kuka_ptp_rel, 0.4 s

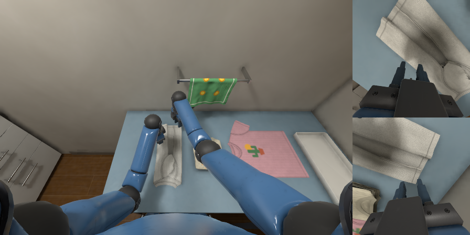R joints -20 41 56 0 -97 -102, 631 -14 68, 0 0 -100, 85 53 0, 32. L joints -15 11 104 -2 -106 -43, 512 103 67, 16 -1 -99, -84 -53 -13, 32. Torso joints 671. Base. Head 0 52. Camera 106 0 791, 62 0 -78, 0 -100 0

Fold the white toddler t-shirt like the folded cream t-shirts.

R: PTP_REL {A1 0.62, A2 -0.24, A3 -0.09, A4 0.05, A5 0.34, A6 14.29}
L: PTP_REL {A1 1.93, A2 7.78, A3 -11.47, A4 0.68, A5 0.60, A6 -16.70}
